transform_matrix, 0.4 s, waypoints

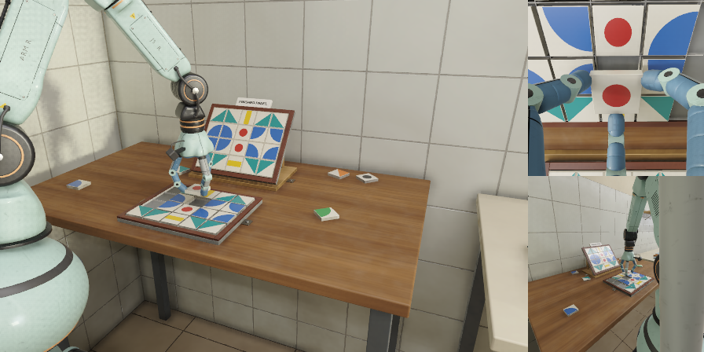R 314 -206 63, 1 0 -100, 50 86 0, 50, tips 0 -34 147, 30 18 146, -27 16 146. Base. Camera -488 -759 471, 85 38 -37, 41 -91 -1
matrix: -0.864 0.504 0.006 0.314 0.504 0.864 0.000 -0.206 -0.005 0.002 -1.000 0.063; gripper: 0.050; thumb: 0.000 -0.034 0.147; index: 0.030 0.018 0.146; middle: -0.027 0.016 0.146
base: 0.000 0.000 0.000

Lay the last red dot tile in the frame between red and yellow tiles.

matrix: -0.865 0.502 0.006 0.316 0.502 0.865 0.000 -0.205 -0.005 0.003 -1.000 0.053; gripper: 0.036; thumb: 0.000 -0.028 0.146; index: 0.025 0.012 0.144; middle: -0.024 0.014 0.145
